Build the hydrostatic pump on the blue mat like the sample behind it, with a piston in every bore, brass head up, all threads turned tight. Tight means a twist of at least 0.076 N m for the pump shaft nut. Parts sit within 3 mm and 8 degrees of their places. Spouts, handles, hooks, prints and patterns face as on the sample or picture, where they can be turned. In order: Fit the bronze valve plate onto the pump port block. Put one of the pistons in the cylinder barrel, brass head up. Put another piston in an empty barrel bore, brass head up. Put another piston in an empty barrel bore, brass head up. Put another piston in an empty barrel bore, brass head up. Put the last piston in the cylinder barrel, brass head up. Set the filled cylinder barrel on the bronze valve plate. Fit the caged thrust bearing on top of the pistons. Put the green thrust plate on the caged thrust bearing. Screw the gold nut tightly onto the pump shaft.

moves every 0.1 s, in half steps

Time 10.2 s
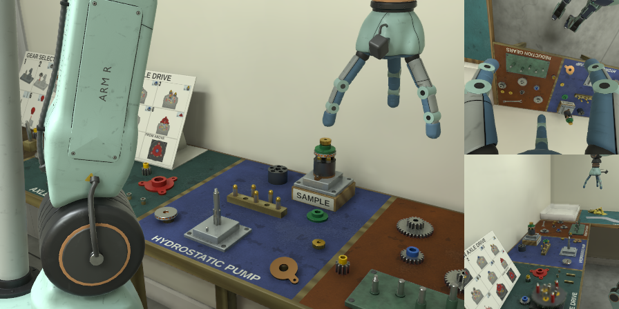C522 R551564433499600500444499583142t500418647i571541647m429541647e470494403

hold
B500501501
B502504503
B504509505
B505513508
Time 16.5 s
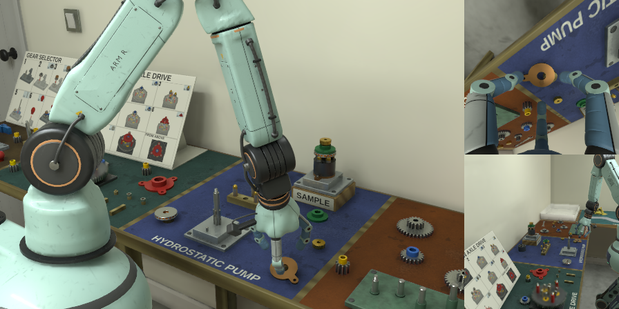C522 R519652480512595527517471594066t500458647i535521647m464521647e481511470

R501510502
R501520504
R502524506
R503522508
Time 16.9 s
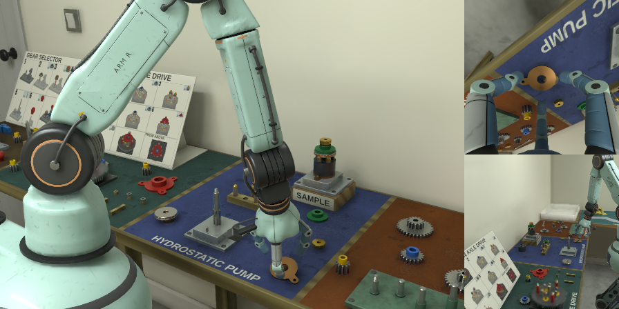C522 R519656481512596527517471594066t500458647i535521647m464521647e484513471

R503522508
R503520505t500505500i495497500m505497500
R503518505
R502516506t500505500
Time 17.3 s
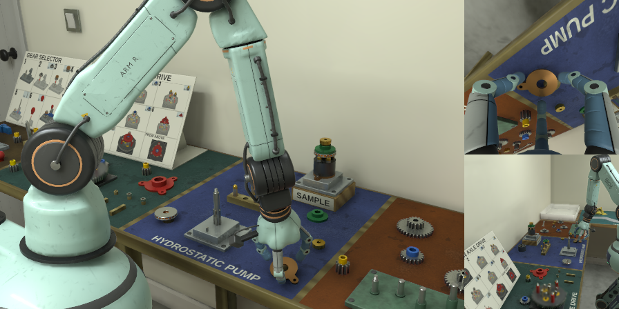C522 R520661483511596527517471594059t500462647i533519647m467519647e488517472

R502510503t500505500i495497500m505497500
Rt500505500i495497500m505497500
Rt500505500i495497500m505497500
Rt500501500i498499499m502499499
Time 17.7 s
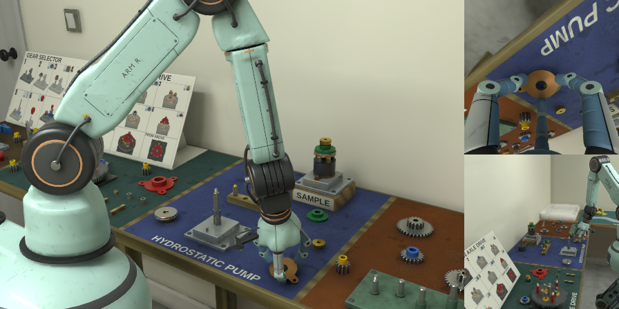C522 R520662483512596527517471594050t500467647i529517647m471517647e489518472

Rt500505498i492495497m508495497
hold
Rt500506499i492495498m508495498
hold
Rt500504499i493496498m506497498
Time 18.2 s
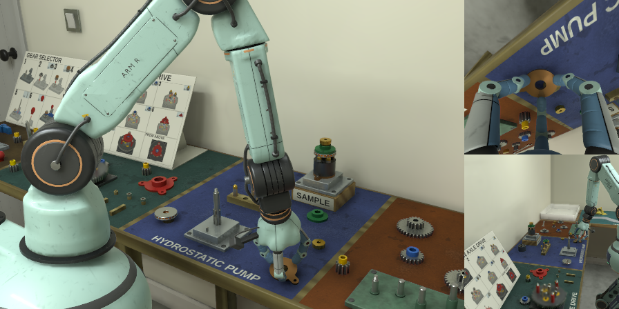C522 R520661483512596527517471594043t500470646i526514646m475514646e489518472

R500502500t500505499i491496497m507496498
Ri490495496m509495497
R500500500t500506498i489494496m510494496
Rt500507498i488494496m511494496
R500498500t500508497i487493495m512493495
R500496500t500509497i486493494m513493495
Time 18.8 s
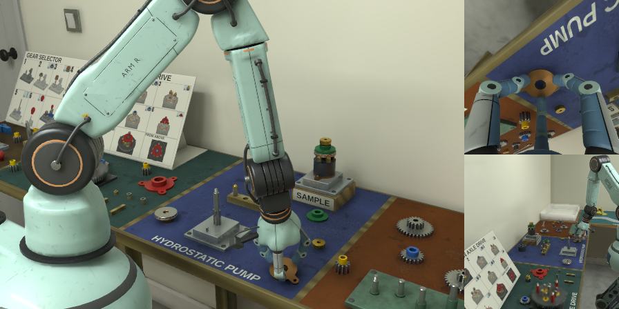C522 R520661483512596527517471594042t500470646i526514646m475514646e489517472

R500496500t500510496i485492493m514492494
R500492500
R500482500502502499500
R498468504503506501500
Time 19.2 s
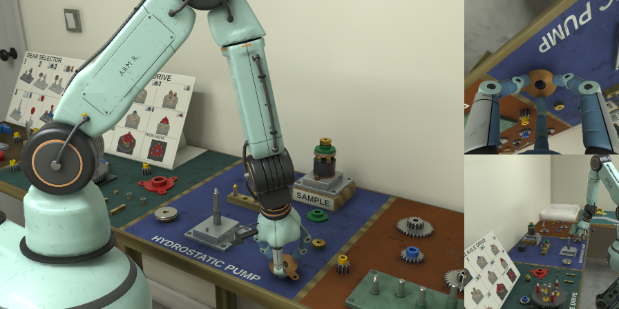C522 R520658483512595528519470594042t500470646i526514646m475514646e487516472

R485452517503516505500
R474442532503524508500
R466446542500530510500
R462454548496534512500
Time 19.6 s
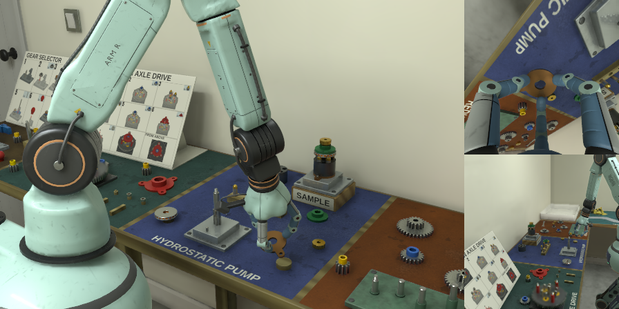C522 R514647490512596526538472588042t500470646i526514646m475514646e475507475

R463460549495536513500
R464466546496536515500
R464470546496536512500
R464470546496538512500
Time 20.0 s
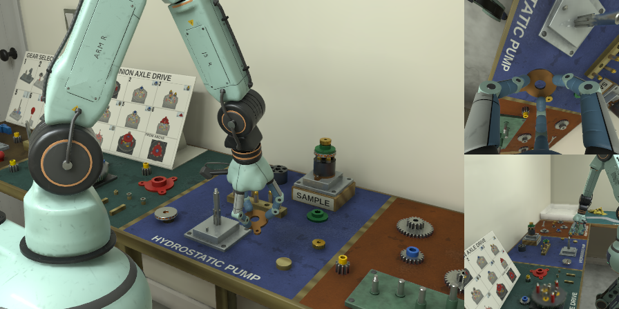C522 R506639501509598519563480575042t500470646i526514646m475514646e462501480

R464470546496538512500
R466470545495538511500
R466470545494536509500
R464468546494536509500
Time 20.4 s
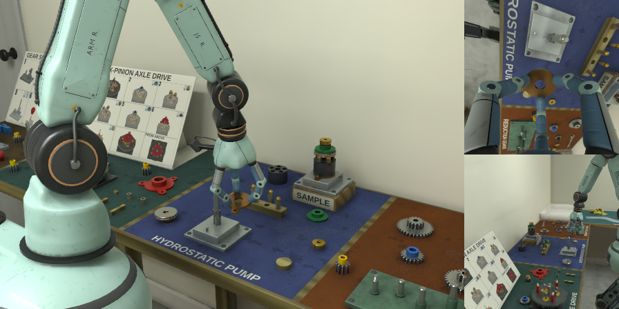C522 R498632511506599512582488556042t500470646i526514646m475514646e452498481

R462468550494538509500
R457470554494538509500
R456480556494536509500
R459492554493532507500
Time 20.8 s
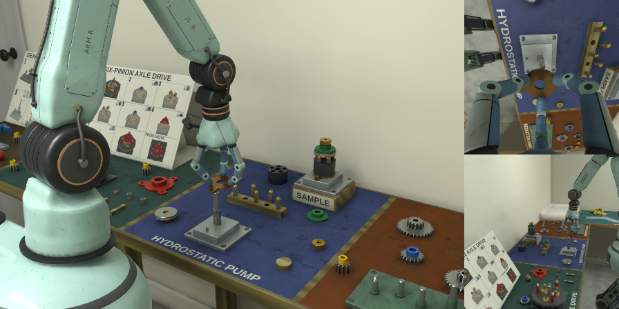C522 R488627522503600505595496532042t500470646i526514646m475514646e446496483

R473508538492522506500
R486518519492514506500
R497514507
hold
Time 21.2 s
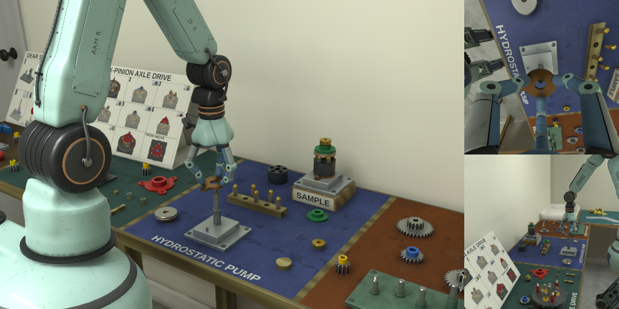C522 R485630526500600500597500524042t500470646i526514646m475514646e448498487

R499500498
hold
hold
hold
R502510496500504500500
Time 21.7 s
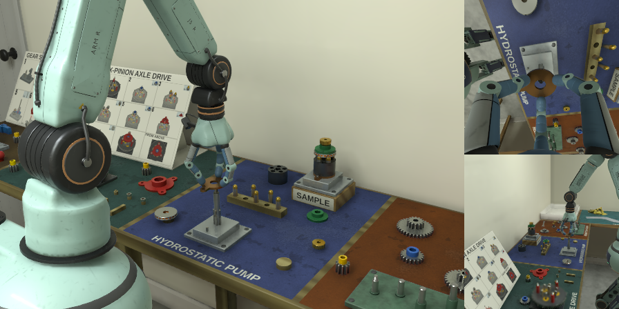C522 R485630526500600500597500524042t500470646i526514646m475514646e448498487

R504520495500506500500
R503524498500504500500
R502526499
R500532500
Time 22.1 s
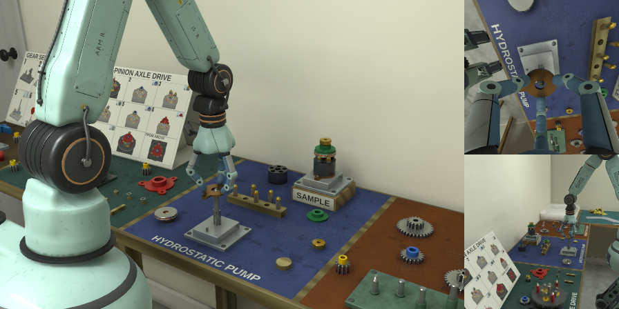C522 R486635525500600500598500521042t500470646i526514646m475514646e451500490

R500538500
R500544500
R500552500
R500552500
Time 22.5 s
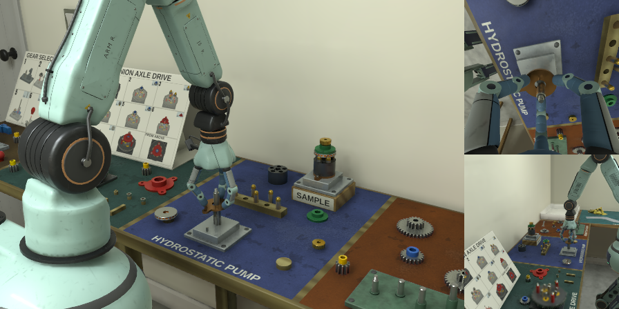C522 R486645525500600500598500521042t500470646i526514646m475514646e457505497

R500546500
R498536501
R498528501
R500522500
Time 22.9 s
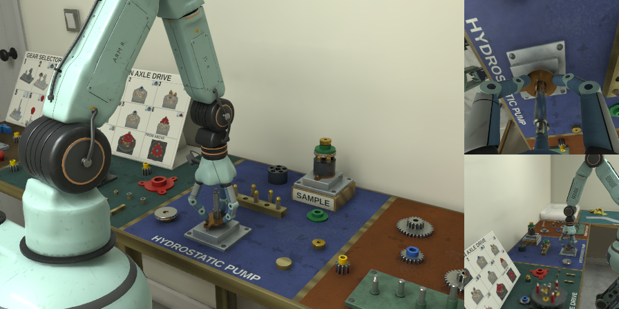C522 R486654525500600500598500521042t500470645i526515646m475514646e463510502

R500518500
R500510500
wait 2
R500502500t500509498i487493495m513493495
Rt500501499i496498498m504498498
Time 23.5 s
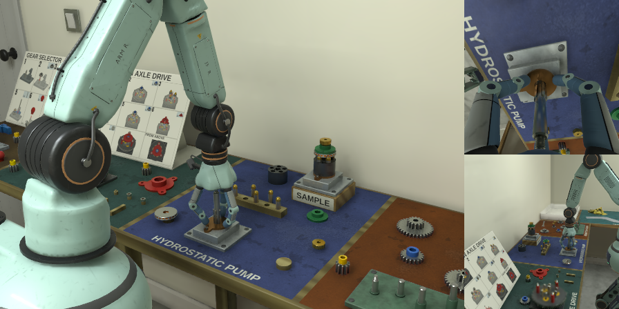C522 R486656525500600500598500521042t500470645i526514646m475514646e464511504

Rt500492501i506504500m493505500
Rt500488501i510506501m489507501
Rt500487502i512507501m488507501
Rt500489501i507504501m493504501
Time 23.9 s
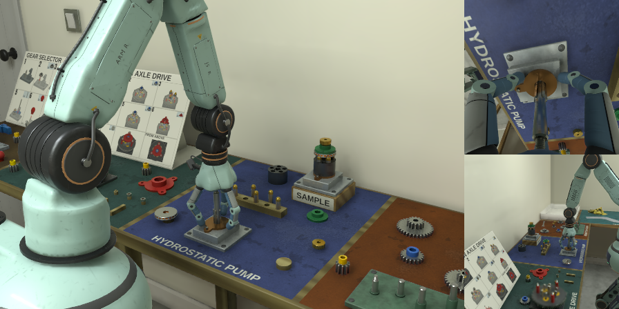C522 R486656525500600500598500521065t500458647i535520647m465520646e464512504

Rt500497500
Rt500501500
R500492500
R500476500
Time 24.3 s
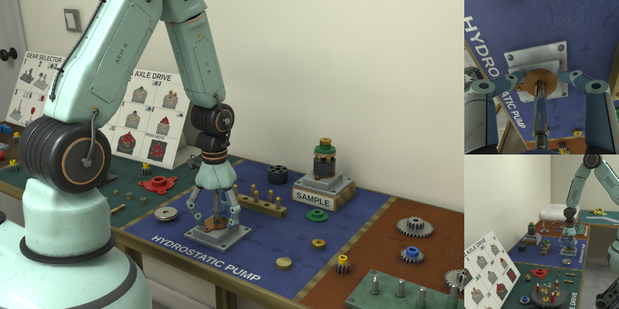C522 R486655525500600500598500521068t500458647i536521647m464521647e464511503

R500454500
R499432498
R499416498
R499408498
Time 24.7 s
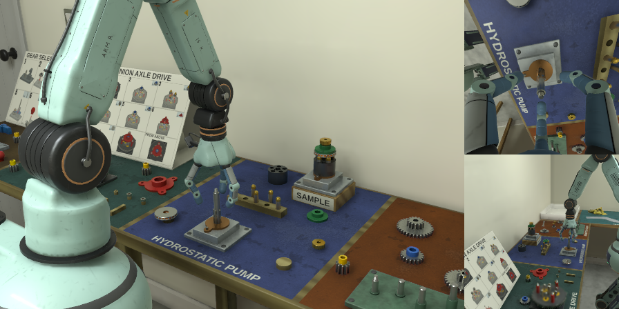C522 R486639525500600500598500521067t500458647i536521647m464521647e455503494

R507422507500498500500t500512500i489494500m511494500
R522448521498492501500
R540476541498484501500t500513500i489494500m511494500
R559502559500476500500t500513500i489494500m511494500
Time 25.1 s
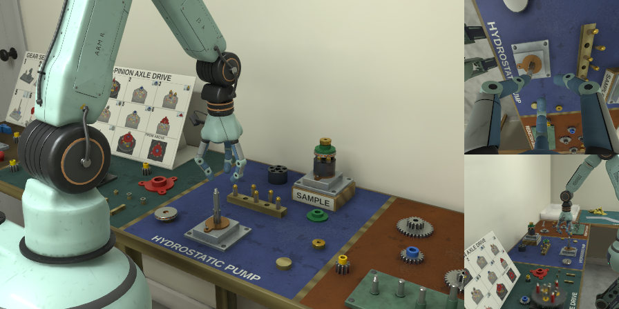C522 R492629532500600500595500530042t500471647i526515647m474515647e451500490

R571522568500472500500t500502499i497499499m502499499
R574532570500468500500t500506498i491495497m508495497
R573538571500466500500t500504500i495497500m505497500
R573544571502464499500t500504501i497498501m503498501
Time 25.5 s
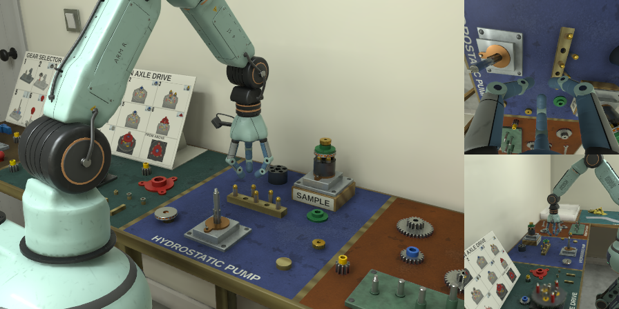C522 R506636545499600499587501549027t500478646i518511645m481511645e463510502

R567548566502468499500t500503501i499499501m502499501
R557552555501474497500t500504499i495497498m504497498
R541548540501482497500t500509496i489493495m511494495
R522540521502488499500t500499500i500500501m500500501
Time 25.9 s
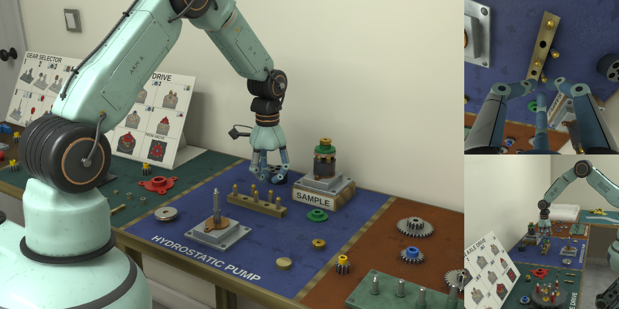C522 R519647558499600499575501566012t500485645i512507644m488507644e474524512

R508526509502494499500t500497501i503502502m497502502
hold
R500502500m498501501
hold
hold
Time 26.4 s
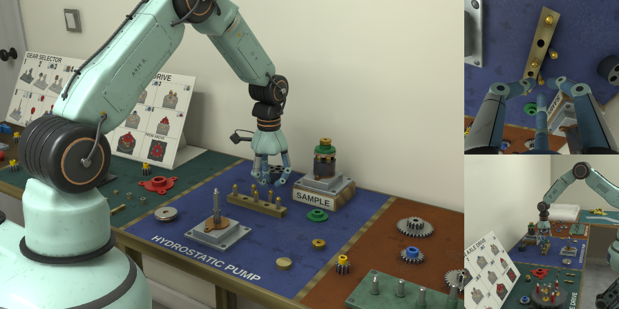C522 R520650559500600500574500568022t500481646i516510647m483510647e475526514

hold
R502514499
R502526499t500504500i495497500m505497500
R500530500
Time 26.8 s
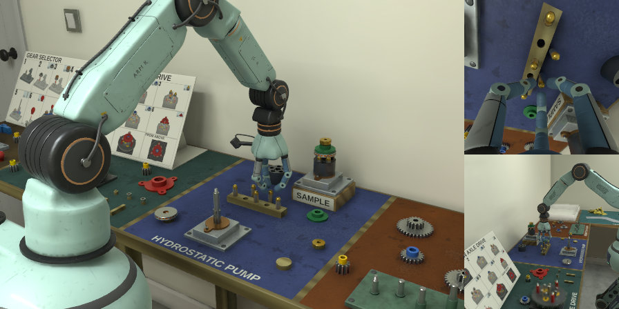C522 R520653558500600500574500568018t500482646i515509647m485509647e476528515

R501526502t500505501m505497500
R500516500t500504500i495497499m505497499
R500506500t500505500i495497500m505497500
Rt500502500i498498500m501499500
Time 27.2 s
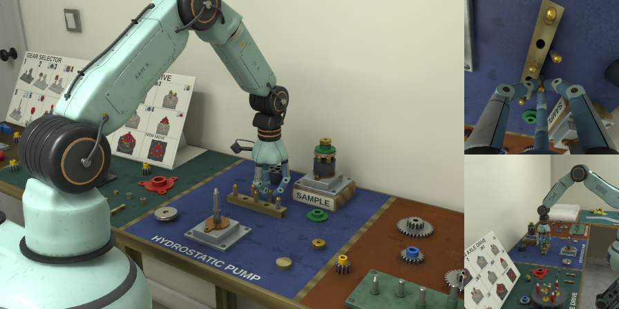C522 R520656559500600500574500568010t500486647i511506648m489506648e477530516

Rt500505498i495497497m506497497
R500498500t500508495i490494493m511494493
R500486500t500512493i486492490m515491490
R501470502t500511494i487492491m514492491
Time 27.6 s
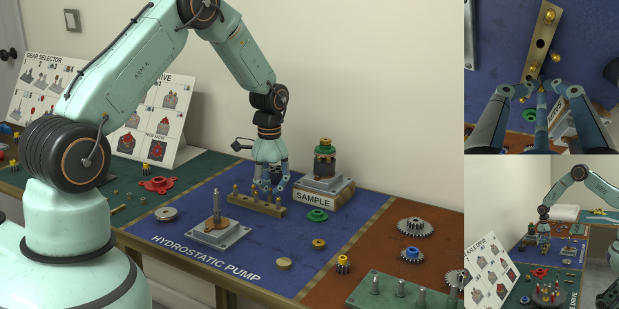C522 R520654559500600500574500568007t500487646i509506646m490506646e477530515

R502458511m513492492
R507452524t500510495i488493493
R514458553
R522466582
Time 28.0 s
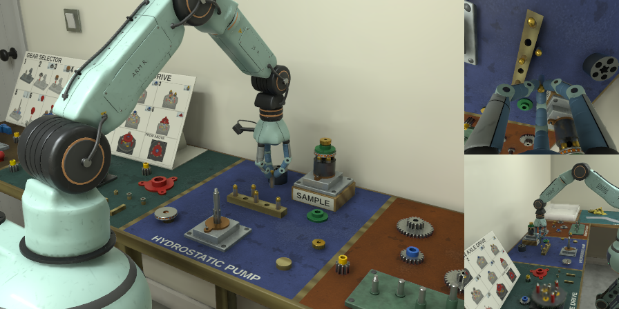C522 R522645567500600500574500568007t500487646i509506646m490506646e475528515

R526476596
R528484597
R526494591
R522502579
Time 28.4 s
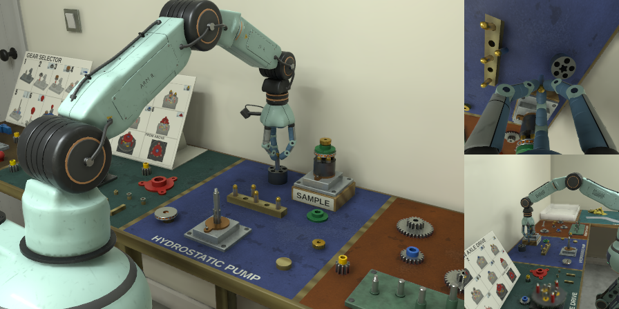C522 R528642588500600499574501568007t500487646i509506646m490506646e477542525

R516510555
R509516530
R503512512
hold
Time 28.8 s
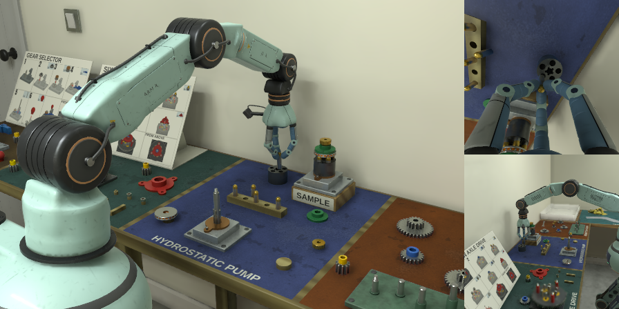C522 R530645594500600500574500568007t500487646i509506646m490506646e479552529

hold
hold
hold
R504506502
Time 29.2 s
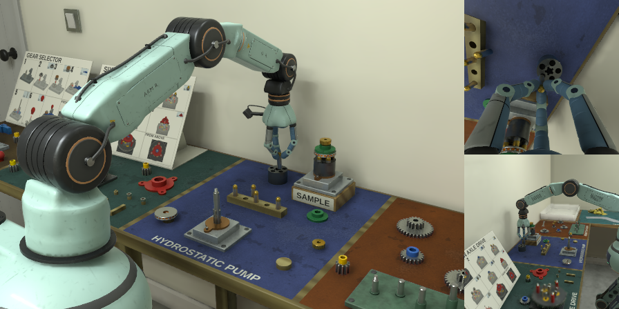C522 R530645594500600500574500568007t500487646i509506646m490506646e479552529

R507512503
R506518501
R503520501
R501526502
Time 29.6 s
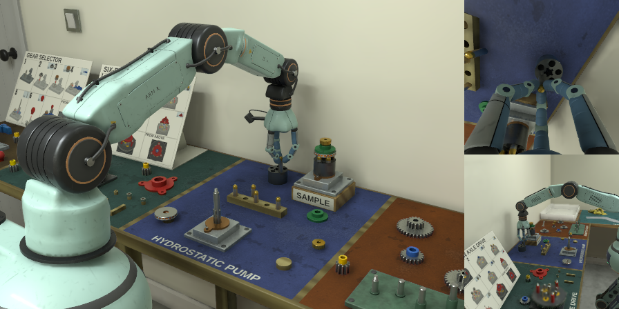C522 R531649594500600500574500568007t500487646i509506646m490506646e480555530

R501532502
R500530500
R500524500
R500514500i488492492m514493491
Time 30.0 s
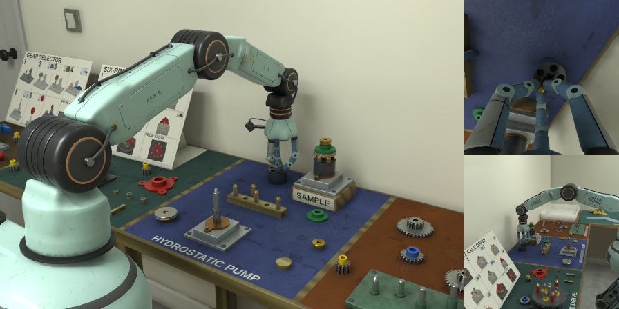C522 R531655594500600500574500568007t500487646i509506646m490506646e481558531

hold
hold
R500500500t500508496i491494494m510495494
Rt500503499i497498498m504498498
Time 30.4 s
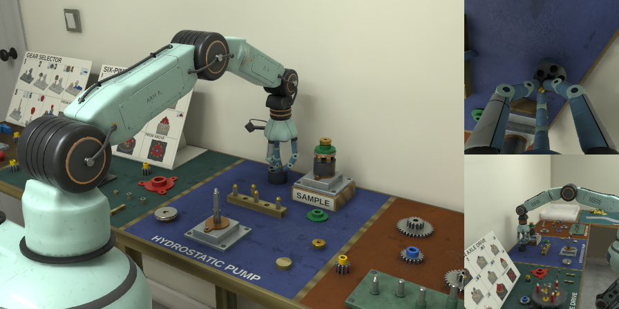C522 R531655594500600500574500568008t500487646i510506646m490506646e481559531

Rt500499500i501501500m499500500
Rt500497500i502501500m497501500
Rt500495500i504502500m496502500
Rt500494500i506503500m494503500
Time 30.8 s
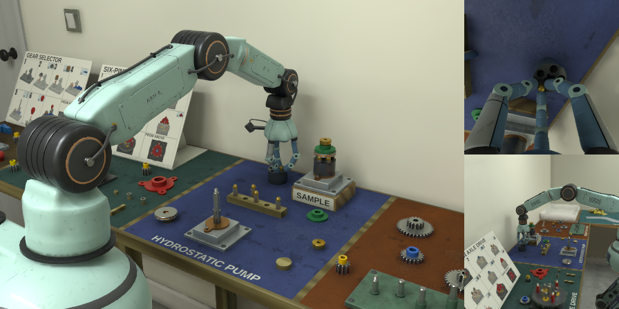C522 R531655594500600500574500568015t500483646i513508646m487507646e481559531

Rt500496500
Ri503502500m497502500
R500498500
R500488500
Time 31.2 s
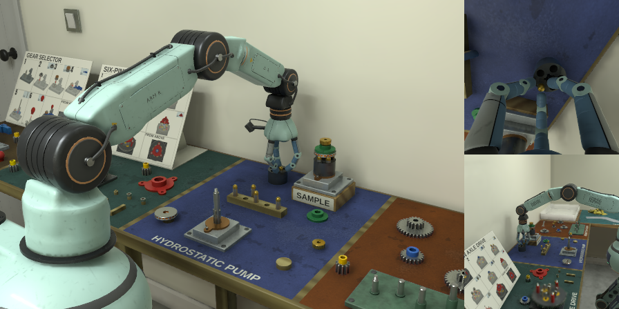C522 R531655594500600500574500568023t500480646i517510646m483510646e481559531

R499474498
R494464495500496500500
R486462490500490500500
R469468480500480500500
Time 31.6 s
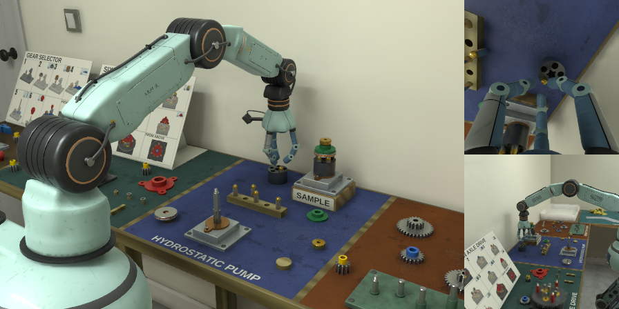C522 R528647593500600500570500572023t500480646i517510646m483510646e479552529

R456480467500472500500
R450488462500468500500
R451494463498466501500
R453498467498464501500
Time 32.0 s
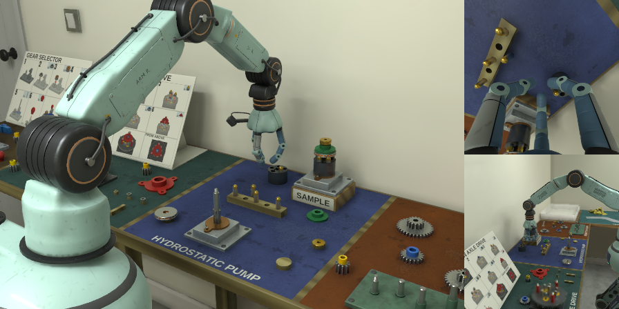C522 R518645585500600500550500587023t500480646i517510646m483510646e474538525

R456500467498466501500
R458500466498466501500
R456502467500466500500
R456504467500466500500
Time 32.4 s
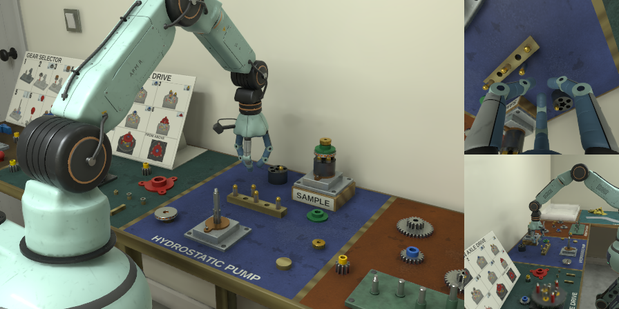C522 R508645577500600501525499597023t500480646i517510646m483510646e469529521

R452506465498466501500
R452510465498470501500
R456516467500472500500
R469520475500478500500
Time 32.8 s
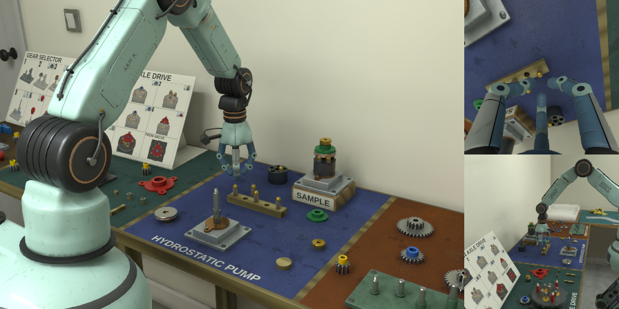C522 R498648570500600501502499600023t500480646i517510646m483510646e464523518

R484520487498488501500
R494512495498494501500
R497504499
hold
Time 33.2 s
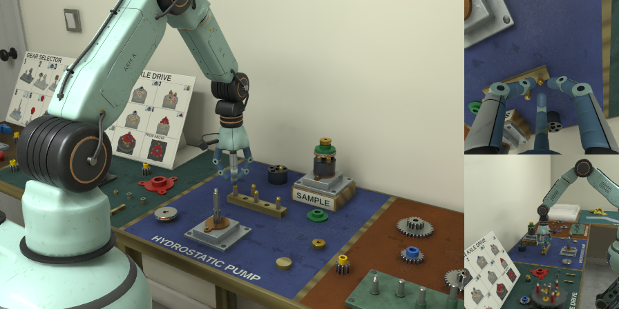C522 R496650568500600500498500600023t500480646i517510646m483510646e464523519

hold
hold
R503514501
R502526499t500505500i497498500m504498500
R502530499
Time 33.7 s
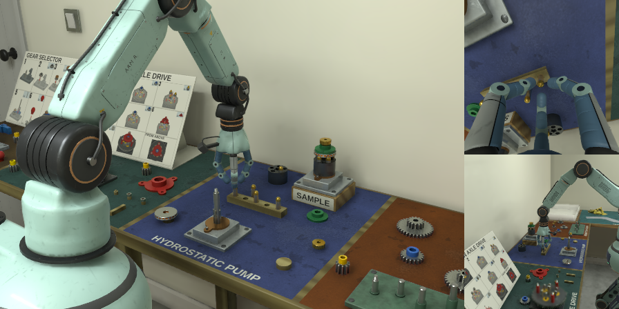C522 R497653568500600500498500600022t500481646i516510646m483510646e465524520

R500528500t500505500i497498500m504498500
R500516500t500505500i496498500m504497500
R500504500t500505500i497498500m504497500
Rt500505500i496498500m504497500
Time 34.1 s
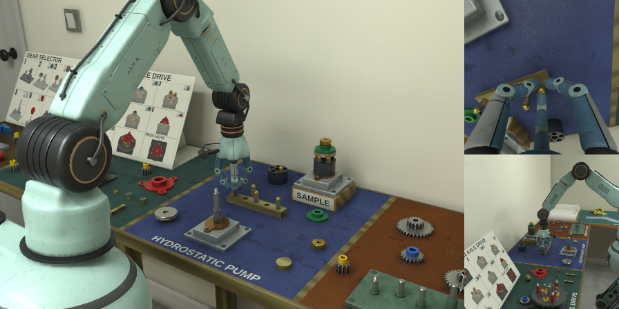C522 R497657568500600500498500600011t500487647i512507646m488507647e466527521

Rt500499500i496498501m499500500
R500498500t500502499i500499500m502499499
R500488500t500506497i495497497m508495496
R501474502t500510496i491495494m512493494
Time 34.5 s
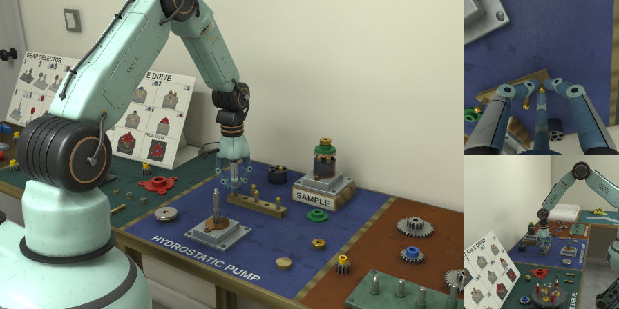C522 R497655568500600500498500600009t500488647i511507647m488507647e466526521

R506460505t500509496
R515452514
R535456534
R553462553
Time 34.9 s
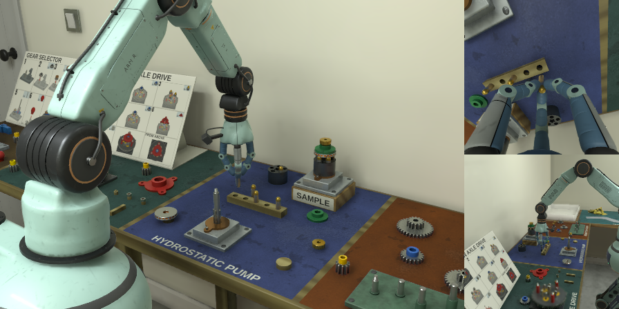C522 R501646572500600500498500600008t500489647i510506646m489507647e465524519

R564470563
R571476568
R571482568i491494494m511493494
R568488565t500509495i490493493m512492492
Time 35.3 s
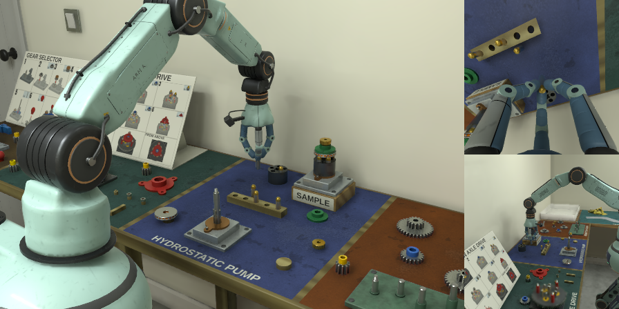C522 R516640587499600500498500600008t500489647i510506646m489507647e472535525

R556502554t500510495i488493493m514492492
R541514540t500511494i488493492m514491491
R522522521
R507526507t500507496i492495495m510494494
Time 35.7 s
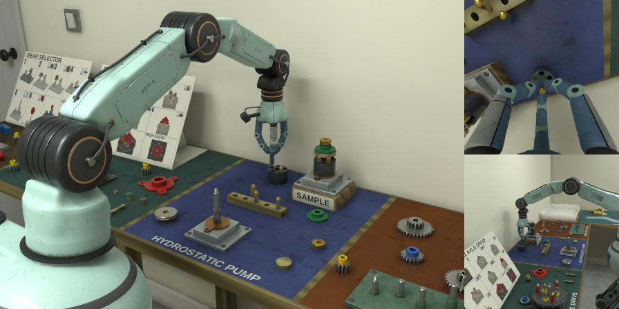C522 R525643596499600500498500600007t500489646i510506646m489506647e477549530

R501516502m510494495
hold
hold
hold
